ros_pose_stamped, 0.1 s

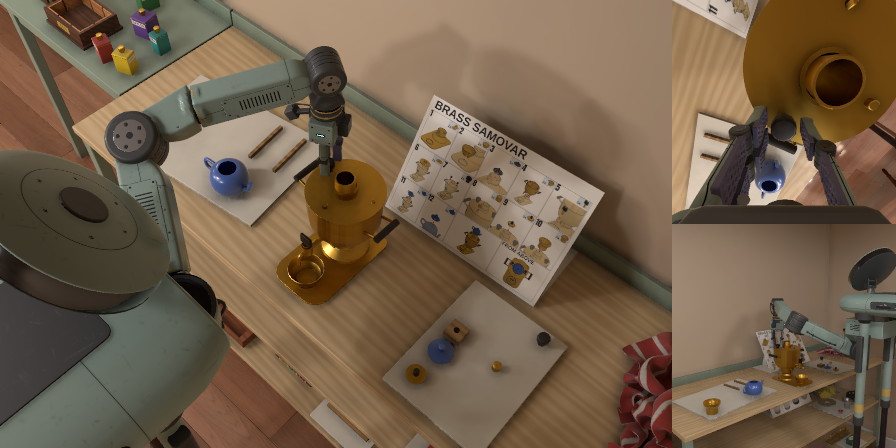R 698 113 236, 0 0 -100, -90 -45 0, 36. Base. Camera 30 -544 1311, 42 40 -81, 68 -73 -1
pose: {position: {x: 0.6983, y: 0.1133, z: 0.2360}, orientation: {x: -0.850, y: 0.526, z: -0.002, w: 0.001}}
gripper: {position: 0.0356}
base: {forward: 0.0000, left: 0.0000, turn_left: 0.000}

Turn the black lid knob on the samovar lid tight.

pose: {position: {x: 0.6983, y: 0.1132, z: 0.2359}, orientation: {x: -0.850, y: 0.526, z: -0.002, w: 0.001}}
gripper: {position: 0.0000}
base: {forward: 0.0000, left: 0.0001, turn_left: 0.000}
